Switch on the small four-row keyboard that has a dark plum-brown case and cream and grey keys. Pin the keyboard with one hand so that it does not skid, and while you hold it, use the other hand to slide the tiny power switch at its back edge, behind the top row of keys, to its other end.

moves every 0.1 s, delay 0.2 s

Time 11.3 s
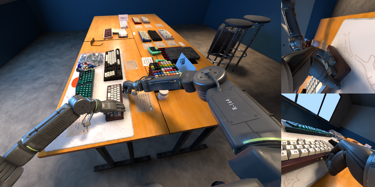C546 R472627383456590503435466568000t518537568i514541605m505536563r491534556l481532550e556560326 L462629346504592539402511485081t512510603i516402600m503406603r489406601l477414587e396596267

R497500498499498500500 L500506499t500492501i502521507m500506501r501508502
R496500495 Lt501479504i502527508m500508501r501509502
R497499492 Lr501507502
R499500490500499500500 Lt501480504i503524507m500505501r500505501
R500500488 Lt501478504r500506502
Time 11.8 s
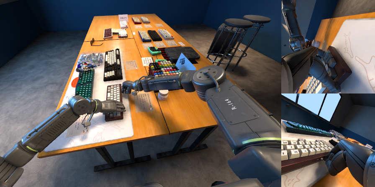C547 R478631377455590502435466568000t518537568i514540605m505536563r491534556l481532550e562563320 L469632340506592539402512486081t511515601i516404601m503409604r489410602l477414587e402600262

R501500487 Lt501477504i503524506
R500500487 Lt501476504i502525506m500506500
R499500488 Lt501475504i502526506
Lt501473504i502527507m500506501
Ri501496499
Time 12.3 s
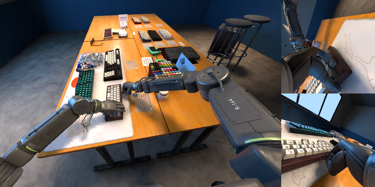C547 R479630374456590502435466568000t518537568i514544606m505536563r491534556l481532550e565563319 L469631340507592539402513486081t512515601i516405601m503410604r489410602l477414587e402600261

Lt501471504i503528507m500507501
Ri501494498
Lt501469504i503530507m499508501r500507501
Ri501493498 Lt501473504i501519506m500507501r500504501
R498500497499499501500i501494498 L499506499t500491502i500506502m500502500r500501500
R499498499499498501500i501493498 L499504500t500501500i500499500m500500499r500499500
R502493499i502491497 L500503500t500502499i501499500m500499499r500499500l500499499
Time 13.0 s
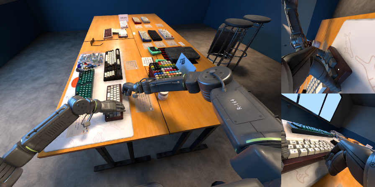C547 R479630373456590502435466568000t518537568i514544606m505536563r491534556l481532550e566563319 L469631340506592539402513486081t512514602i516404601m503409604r489409602l477414587e401599261

R506485499 L500502500t500503498m500499499r500499499l500498499
R510474499i501492497 L500500499t500502498i501499499m500498499r500499499l500497498
R514463498 L500496499t500505497i501496497m500495497r501494496l500493496
R517455497i499500500 L500488499t502509494i502489491m500489493r501489492l499486488
R521451496i500503501 L500478499t499507495i501493493m500490493r501492494
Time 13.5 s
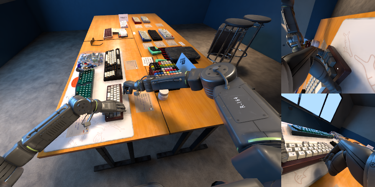C546 R474623378455589500433466566000t518537568i515536603m505536563r491534556l481532550e561557325 L462629345504592539402511485081t512518599i516400599m503406602r489406600l477413586e396596266

R522452494i499503501 L499465497t499504496i501498497r500493495
R523455493 L496454494t500502499i500502501l499495495
R522462492 L491447490l499497497
R519470493 L487446487t501500500i500501501l499497497
R514480494 L485454486m500499500
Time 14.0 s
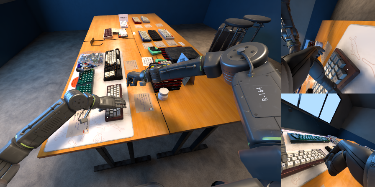C546 R482606377455589501433466566000t518537568i515538604m505536563r491534556l481532550e569541323 L462618345504592539402510485081t512527594i517394593m503395595r489395592l476400576e394593268

R509487496 L487466488
L491479491
hold
hold
hold
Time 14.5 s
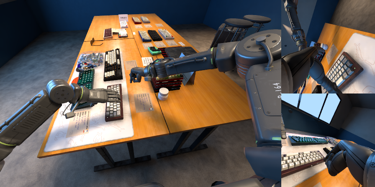C546 R486599376455589500433466566000t518537568i515538604m505536563r491534556l481532550e573533320 L457604341504592539402510485081t512526594i517395594m503394595r489394592l475398574e389587267

hold
hold
hold
hold
hold
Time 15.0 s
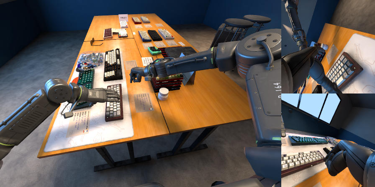C546 R486599375455589500433466566000t518537568i515538604m505536563r491534556l481532550e573532320 L457603340504592539402510485081t512526594i517395594m503394595r489394592l475398574e389586267

hold
hold
hold
hold
hold
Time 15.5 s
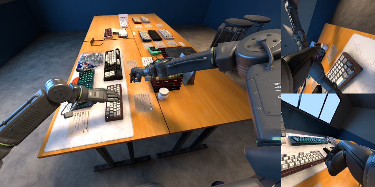C546 R486599375455589500433466566000t518537568i515538604m505536563r491534556l481532550e573532320 L457603340504592539402510485081t512526594i517395594m503394595r489394592l475398574e389586267

done
